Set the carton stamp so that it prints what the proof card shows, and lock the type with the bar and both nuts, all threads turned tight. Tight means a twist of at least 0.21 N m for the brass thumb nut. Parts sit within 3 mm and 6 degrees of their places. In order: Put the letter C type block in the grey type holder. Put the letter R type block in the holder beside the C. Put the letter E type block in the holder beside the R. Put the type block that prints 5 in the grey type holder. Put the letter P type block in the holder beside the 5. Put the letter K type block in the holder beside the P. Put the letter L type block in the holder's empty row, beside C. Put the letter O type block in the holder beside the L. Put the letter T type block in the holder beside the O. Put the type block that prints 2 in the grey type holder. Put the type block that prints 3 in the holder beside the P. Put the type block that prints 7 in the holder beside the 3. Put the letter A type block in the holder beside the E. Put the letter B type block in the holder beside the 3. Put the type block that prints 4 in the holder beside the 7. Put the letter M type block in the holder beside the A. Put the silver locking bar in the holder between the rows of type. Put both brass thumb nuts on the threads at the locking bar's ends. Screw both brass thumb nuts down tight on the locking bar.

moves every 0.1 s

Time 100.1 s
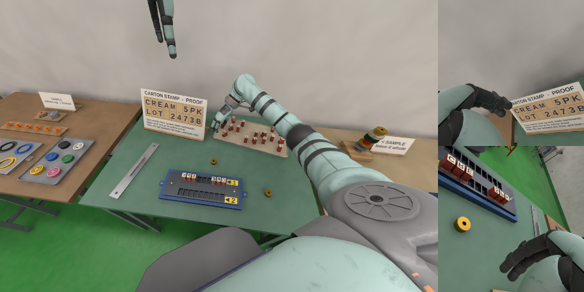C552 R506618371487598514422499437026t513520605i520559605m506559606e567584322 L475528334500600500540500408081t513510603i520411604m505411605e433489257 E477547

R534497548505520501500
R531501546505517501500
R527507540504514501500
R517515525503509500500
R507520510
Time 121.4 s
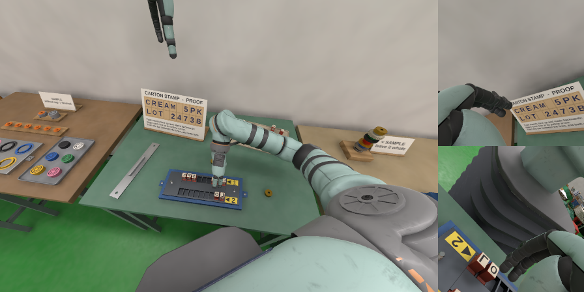C552 R504622311495600498481497402026t512520605i520558605m505559606e574596314 L475528334500600500540500408081t513510603i520411604m505411605e434489257 E477547

R508487560502518505500e507492503
R508491563503520505500e503494503
R508493564504521505500e499495504
R508494564505521504500e494496505
R507494563505521504500
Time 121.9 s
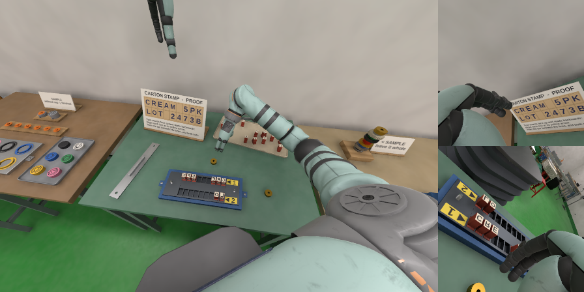C552 R508618346486599506446498416026t512520605i520558605m505559606e575592316 L475528334500600500540500408081t513510603i520411604m505411605e433489257 E477547

R507494563505521504500
R507496563505520503500
R507501560505517502500
R506506554505514501500
R503515535504509500500
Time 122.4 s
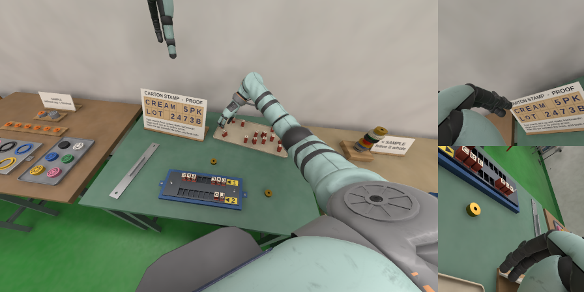C552 R511619379484597517423499437026t512520605i520558605m505559606e564586322 L475528334499600500540500408081t513510603i520411604m505411605e433489256 E477547

R501521515503504500500
R500515504
R500505499
hold
hold
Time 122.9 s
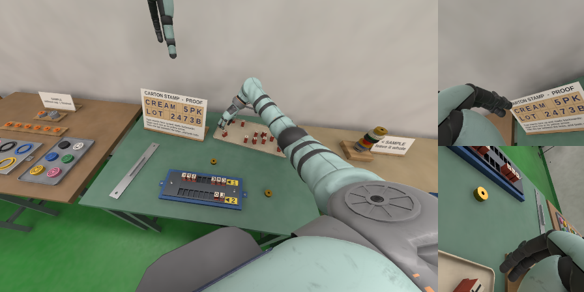C552 R512625381484597519421500438026t512520605i520558605m505559606e561586322 L475528334500600500540500408081t513510603i520411604m505411605e433489257 E477547

R500504498
R501509498500501499500
R501514498
R500518497500501500500
R500517498500501500500
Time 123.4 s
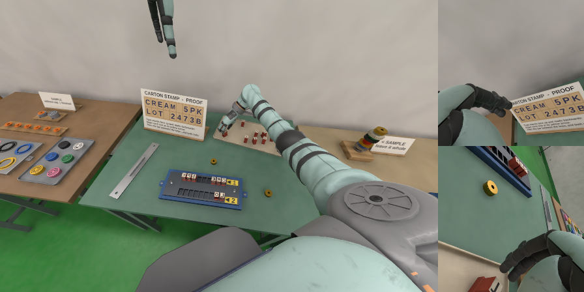C552 R512633381485597519421500439026t512520605i520558605m505559606e560588321 L475528334500600500540500408081t513510603i520411604m505411605e433489257 E477547

R499513499
R499506499
R499500499
hold
hold
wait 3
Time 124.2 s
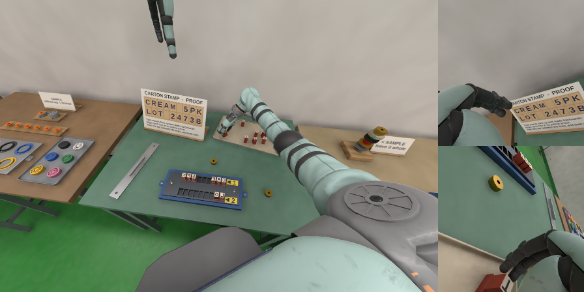C552 R512636381485597519420500439026t512520605i520558605m505559606e558589321 L475528334500600500540500408081t513510603i520411604m505411605e433489257 E477547

R500497498
hold
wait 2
Rt500506500i500495500m500494500
hold
Rt500506500i500495500m500494499
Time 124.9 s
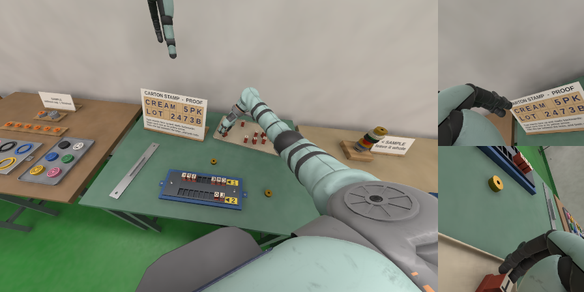C552 R512636381485597519420500439018t512524605i520555605m505555606e558589321 L475528334500600500540500408081t513510603i520411604m505411605e433489257 E477547

Rt500505500i500495500m500494499
Rt500500499i500495500m500499500
Rt501505498i500498499m500498499
Rt501512496i499497498m500496497
Rt502518495i499495498m500493497
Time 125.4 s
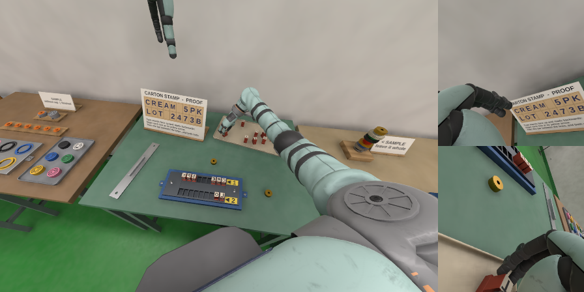C552 R512636381485597519420500439014t513525604i520552605m505552605e558589321 L475528334500600500540500408081t513510603i520411604m505411605e433489257 E477547

R500491498i499493498
R500479498
R498468492500498499500t501514495i498492497m499492496
R495461482499495497500
R493464468498491495500
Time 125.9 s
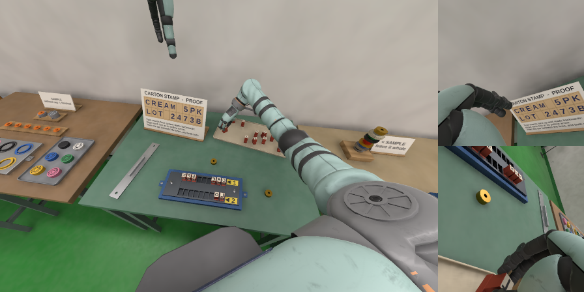C552 R511624378487597519423502437013t513527604i520552605m505552605e563588321 L475528334500600500540500408081t513510603i520411604m505411605e433489256 E477547

R489475452498487494500
R487485441498484493500
R486490437497482492500
R486493438497481491500
R486494438498481490500
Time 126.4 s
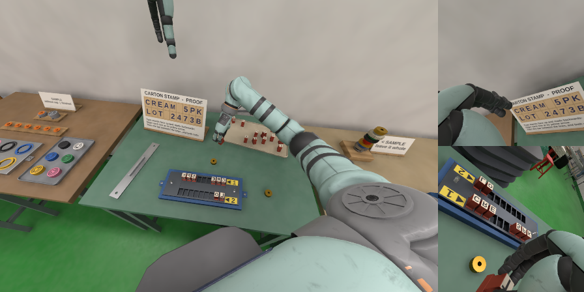C552 R505616348497599514445510417013t513527604i519552605m505552604e571588319 L475528334500600500540500408081t513510603i520411604m505411605e433489257 E477547

R486494437499481490500e495496503
R485495436500480491500
R485496436500481492500
R486497436501483492500t501515495m500493498
R487502440501484492500e474501504
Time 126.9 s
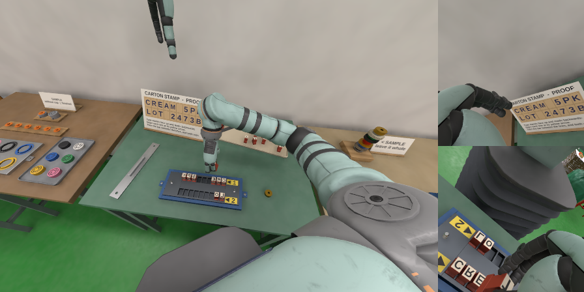C552 R499614318507598517476518405013t513527604i519552605m505552604e565585322 L475528334500600500540500408081t513510603i520411604m505411605e433489257 E477547

R488510445501487493500
R490518458501491496500
R495524477500495498500
R499520491
R500509498
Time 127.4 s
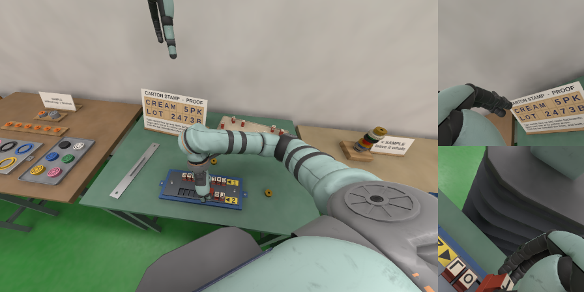C552 R495624297513597521495522403013t513527604i519552605m505552605e557592319 L475528334500600500540500408081t513510603i520411604m505411605e434489257 E477547

hold
hold
hold
hold
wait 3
R501506500497497501500
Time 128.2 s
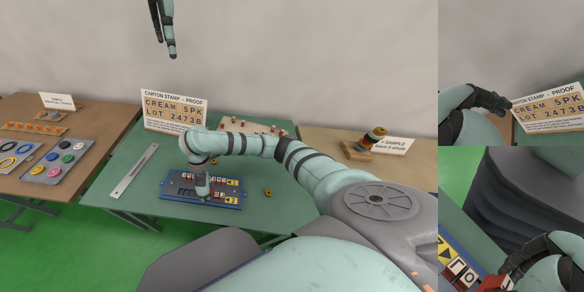C552 R495624297513597521495521402013t513527604i519552605m505552605e557593319 L475528334500600500540500408081t513510603i520411604m505411605e434489257 E477547

R502512502495495501500
R502513502496497500500e502512492
R502510500
R501507499
R500503499t500515495
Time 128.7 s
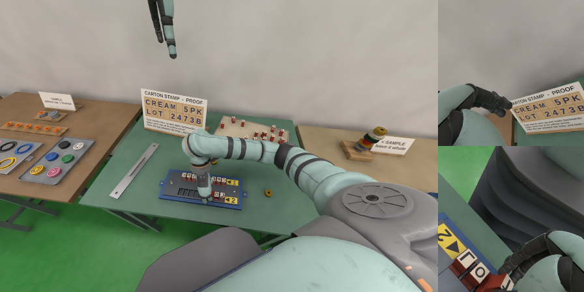C552 R496631298511598516499516401013t513527604i519552605m505552605e559598315 L475528334500600500540500408081t513510603i520411604m505411605e434489257 E477547

R498501498
R497500497
R497500497
R497500497500500501500
R501500499497501508500
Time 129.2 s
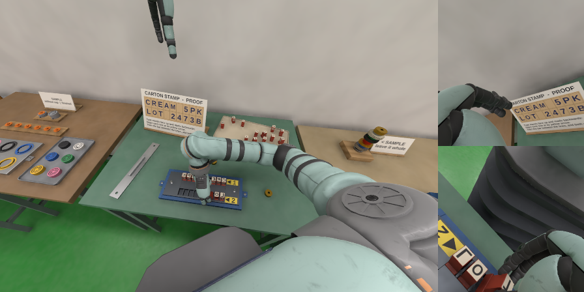C552 R495632297511598516499516401013t512527604i519552605m505552605e558599315 L475528334500600500540500408081t513510603i520411604m505411605e434489257 E477547

R505501502493503515500
R508502502491503519500e528528470
R509503503491502520500
R508504503493501516500
R505505502495501511500
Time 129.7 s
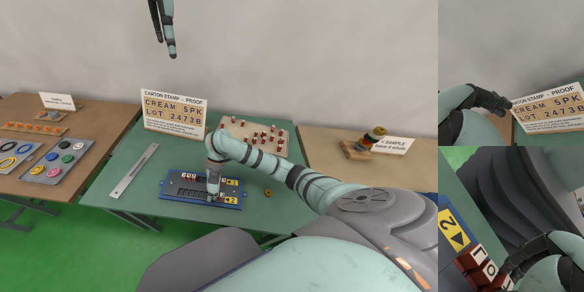C552 R497633299480598501493499400013t512527604i519552605m505552605e570610301 L475528334499600500540500408081t513510603i520411604m505411605e433489257 E477547

R502503500498500506500
R500501500
R500500499
hold
R500499499500500500500
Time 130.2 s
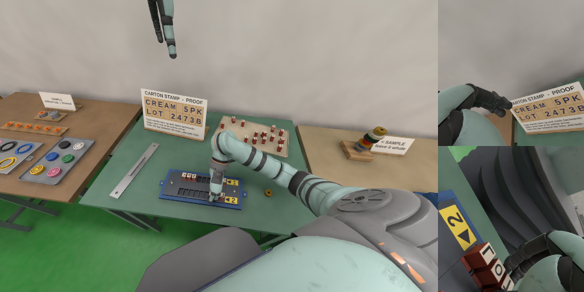C552 R498635299475597499493497400013t512527604i519553605m505552605e572612298 L475528334500600500540500408081t513510603i520411604m505411605e434489257 E477547

hold
Rt501511497i500495499m500494498
Rt500504499i500498499m500498499
Rt500499500i500501500m500501500
Rt500499500m500501500
Rt500498500i500502500m500502500
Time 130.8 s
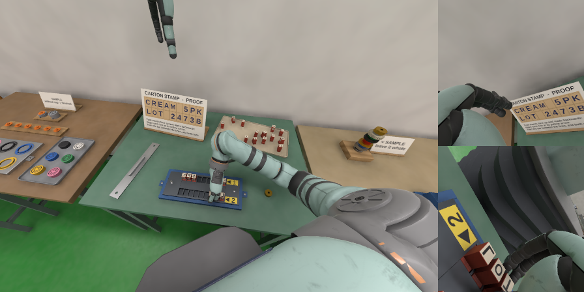C552 R498635299474597499493497400017t512525604i520555605m505555606e572612298 L475528334500600500540500408081t513510603i520411604m505411605e433489257 E477547

Rt500498500i500502500m500502500
Rt500496500i500504500m500504500
Ri500503500m500504500
Rt501497500i500501500
Ri500501500
R500496499
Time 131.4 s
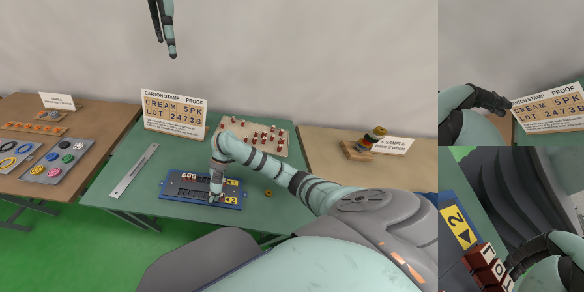C552 R498635299474597499493497400025t512521604i520558605m505559606e572612298 L475528334500600500540500408081t513510603i520411604m505411605e433489257 E477547

R500485499
R503474502500502500500
R516472514500507499500e517483513
R532476527500513497500e530481507
R542483535499517496500e539480500
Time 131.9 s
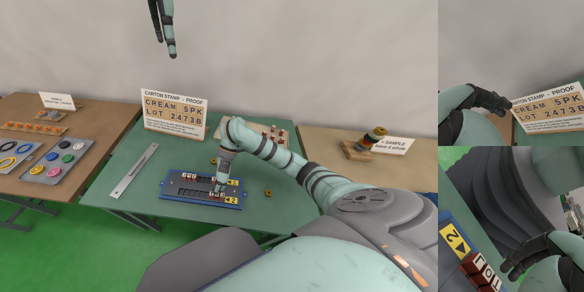C552 R506624306476597502482497402026t513521604i520559605m505559606e580605303 L475528334500600500540500408081t513510603i520411604m505411605e434489257 E477547

R547489539499520496500e540481494
R549492541499523496500e538482490
R549494541499525495500e534483489
R549494541498526495500e528484489
R548495541498527495500e523485491
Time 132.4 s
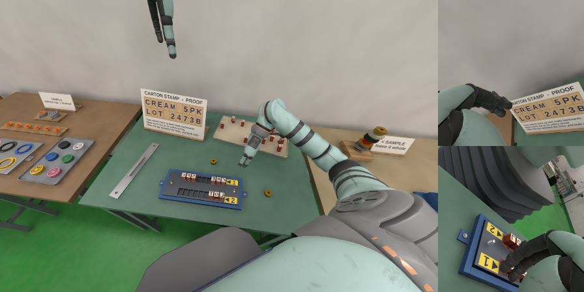C552 R532620329486599507442497419026t513521604i520559605m505559606e599595298 L475528334500600500540500408081t513510603i520411604m505411605e433489257 E477547

R548495542498527495500e519485493
R549496542497527495500e514486497
R550496543497527496500e510486500
R550496543497526496500e506486504
R549497542497524496500e501487509
